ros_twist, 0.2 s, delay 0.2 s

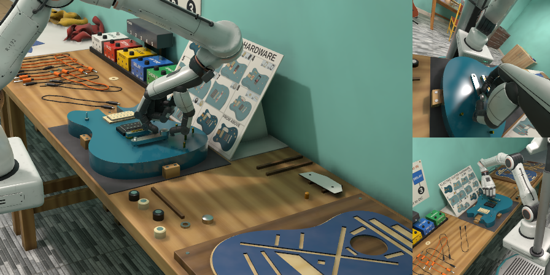R 497 -124 862, -4 2 -100, -80 60 5, 13, tips 24 42 155, 25 91 157, 9 62 105, -14 57 94, -30 56 84. Base. Camera -66 -1515 1520, 40 82 -41, 90 -43 2

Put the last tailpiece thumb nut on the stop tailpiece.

twist: {linear: {x: 0.000, y: 0.001, z: 0.006}, angular: {x: 0.00, y: 0.00, z: 0.00}}
gripper: {position: 0.013}
thumb: {thumb_x: 0.000, thumb_y: 0.000, thumb_z: 0.000}
index: {index_x: 0.000, index_y: 0.000, index_z: 0.000}
middle: {middle_x: 0.000, middle_y: 0.000, middle_z: 0.000}
ring: {ring_x: 0.000, ring_y: 0.000, ring_z: 0.000}
little: {little_x: 0.000, little_y: 0.000, little_z: 0.000}
cmd_vel: {linear: {x: 0.000, y: 0.000}, angular: {z: 0.00}}
